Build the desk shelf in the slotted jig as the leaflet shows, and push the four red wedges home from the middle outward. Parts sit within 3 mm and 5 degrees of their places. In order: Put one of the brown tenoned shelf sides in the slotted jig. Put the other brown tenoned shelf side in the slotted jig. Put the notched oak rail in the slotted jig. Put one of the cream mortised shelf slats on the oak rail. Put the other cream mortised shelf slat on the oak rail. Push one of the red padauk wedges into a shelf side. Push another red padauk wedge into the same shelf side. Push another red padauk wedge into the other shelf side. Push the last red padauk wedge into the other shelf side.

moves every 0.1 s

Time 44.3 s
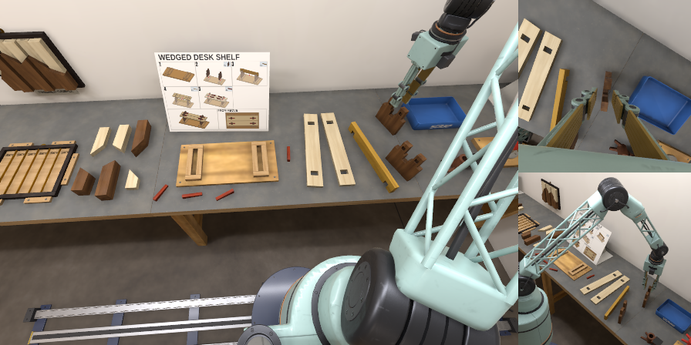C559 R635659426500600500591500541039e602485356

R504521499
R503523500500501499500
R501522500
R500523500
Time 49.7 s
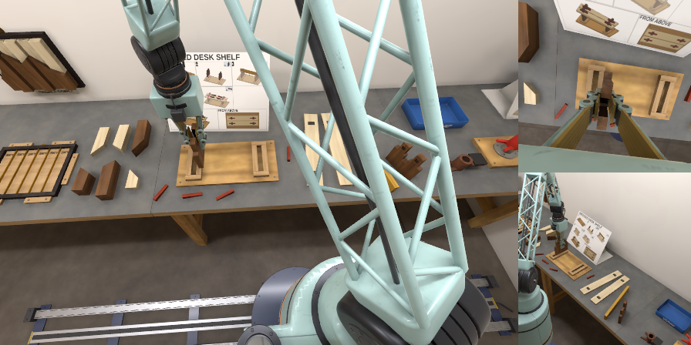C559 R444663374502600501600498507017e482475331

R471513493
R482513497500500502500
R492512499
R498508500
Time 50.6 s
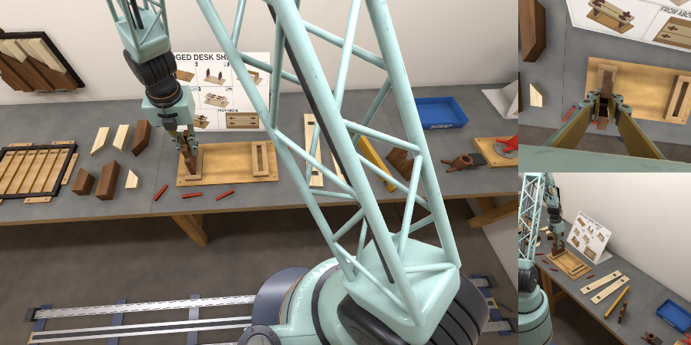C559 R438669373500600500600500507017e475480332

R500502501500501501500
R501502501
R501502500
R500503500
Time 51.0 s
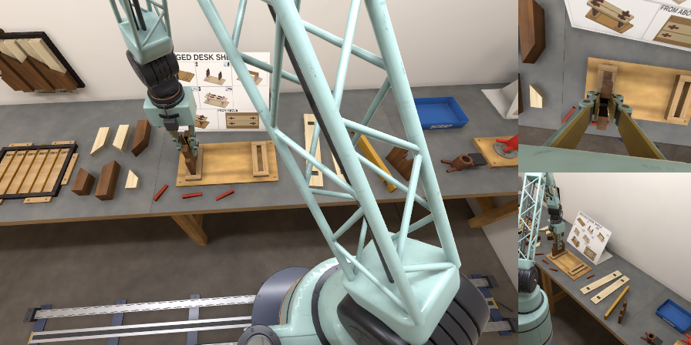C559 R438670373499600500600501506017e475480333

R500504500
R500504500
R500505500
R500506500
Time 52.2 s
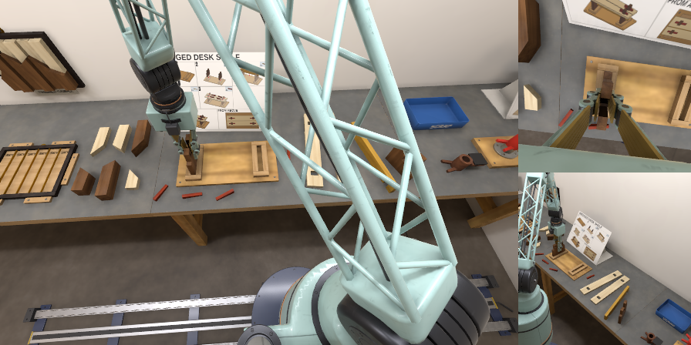C559 R438675373499600500600501507017e473484336

hold
hold
hold
hold
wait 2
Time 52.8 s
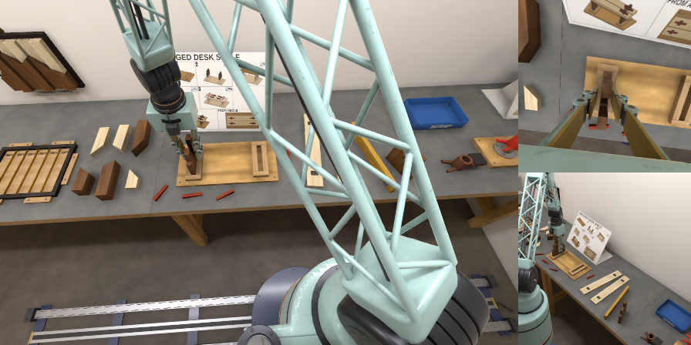C559 R438675373499600500600501507036e473484335

R500486500
R500471500
R500455500
R501449500500500500504
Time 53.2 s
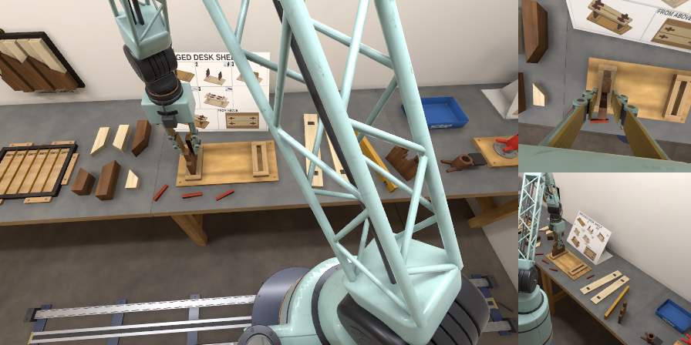C559 R438664373499600501600501507036e478476330

R508450500
R519457499499499499500
R537470500499498499500
R552480499499498499500
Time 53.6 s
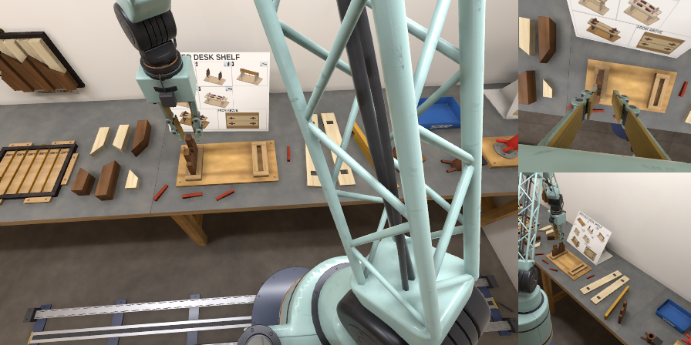C559 R443647373499600501600501508040e491464321

R562489498499498499500
R564495499499497499500
R565500499499497498500
R566501498500497498500
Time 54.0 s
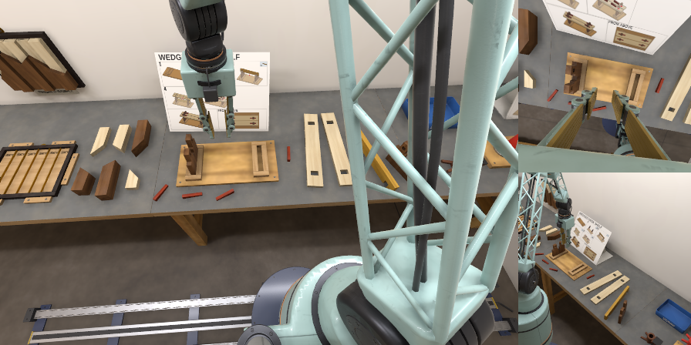C559 R472643373497600500599503512040e507458321

R565502498500496498500
R566501498500496497500
R566502498499496497500
R565502498499496497500
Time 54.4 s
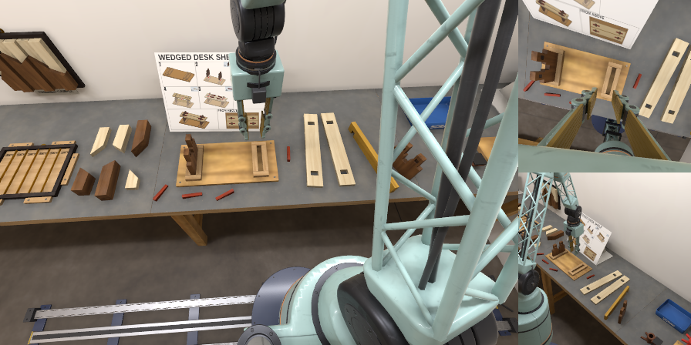C559 R496643372497600501598503517040e523454322

R566502498500495497500
R566502498500495497500
R566502498500496496500
R566502499500496496500
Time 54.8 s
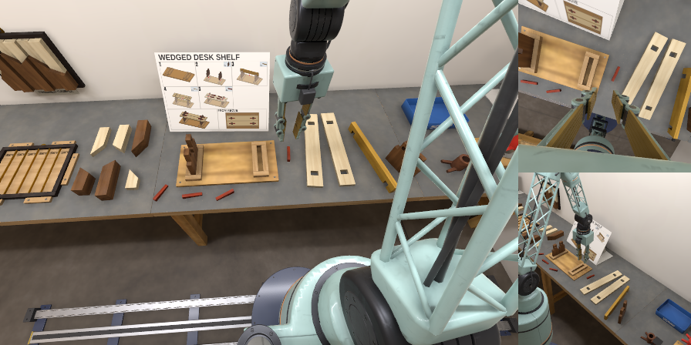C559 R527644372497600500597503525040e538452323

R565501498500495496500
R566501498500495496500
R566502498500496496500
R566502498499496497500
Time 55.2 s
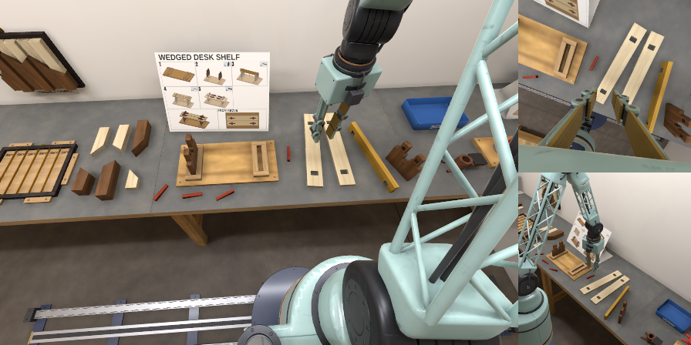C559 R551644371497600500595503531040e555452323

R566502498499495497500
R566502498500495496500
R566502498500496496500
R566502498500497496500
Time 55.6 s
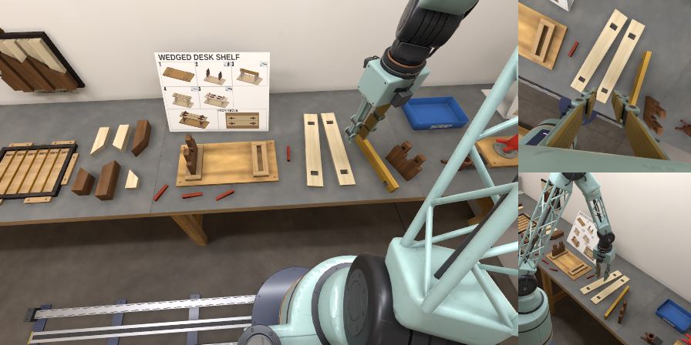C559 R581645371497600501592503538040e571453323

R566502498499497496500
R565502498499496496500
R565503498499496496500
R563503498500497496500
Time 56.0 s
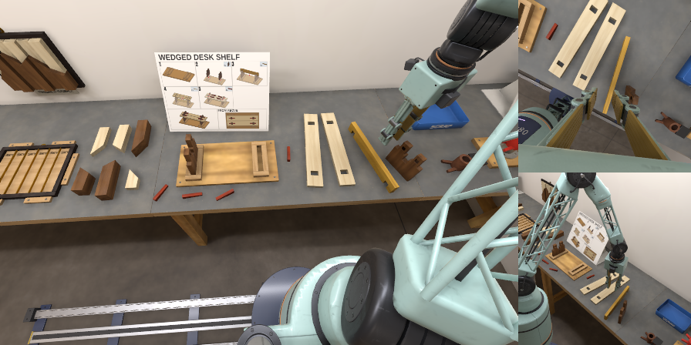C559 R605646371497600500590503543040e587456322

R557505498500498496500
R549507498
R540510499499499497500
R530512499
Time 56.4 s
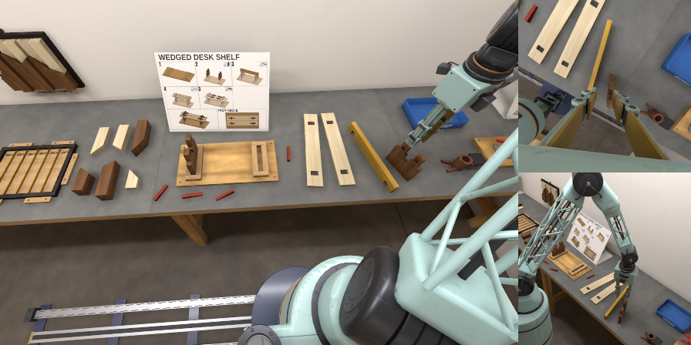C559 R629648370498600500589502545040e600460323

R519514500
R508514500
R502509500
hold
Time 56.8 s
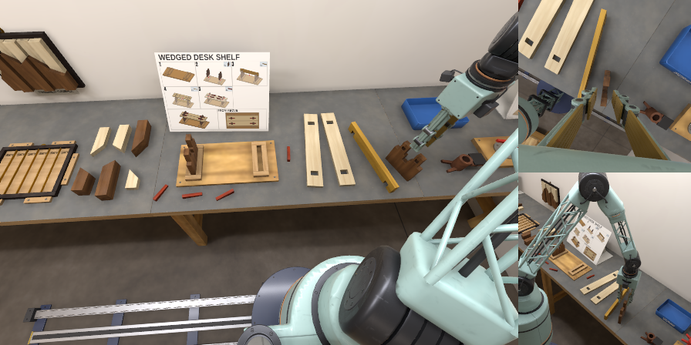C559 R634653370499600500589501545040e604463326

hold
R500511500
R500522500500499499500
R501529501
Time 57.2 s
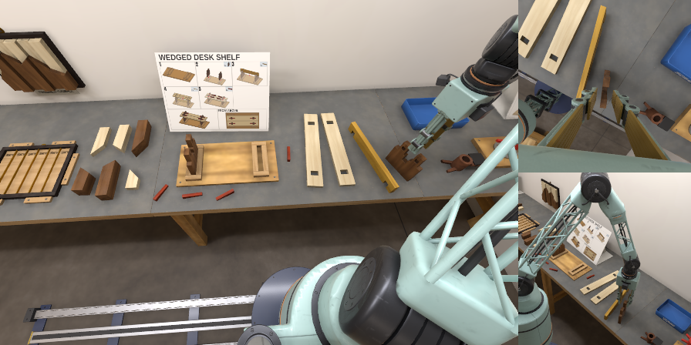C559 R634656370500600500589500546040e606466329

R500528500
R500528500
R500527501501500499500
R500525500
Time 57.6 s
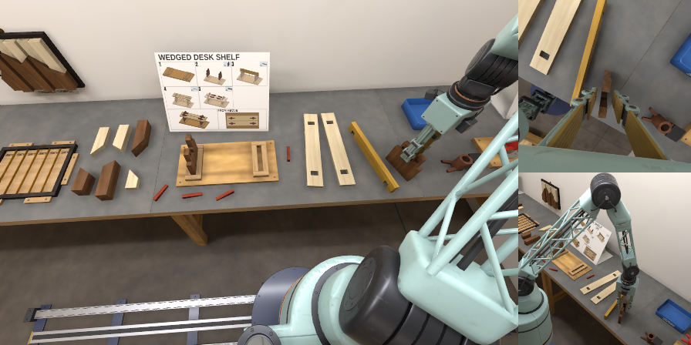C559 R634668370500600499589500546040e611474338

R500523500
R500519500
R500513500
R500506500
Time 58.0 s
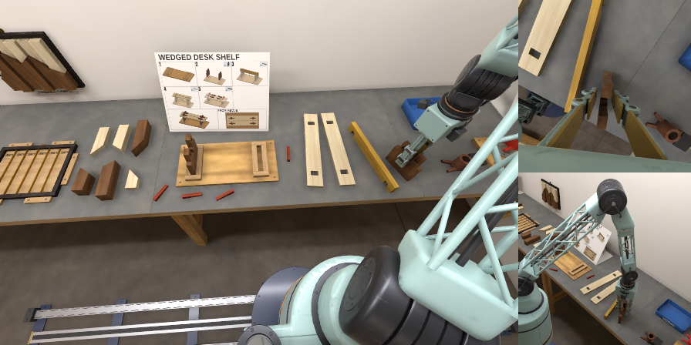C559 R634677370501600500589499546040e615480343

R500502500
hold
R500500500500500500469
hold
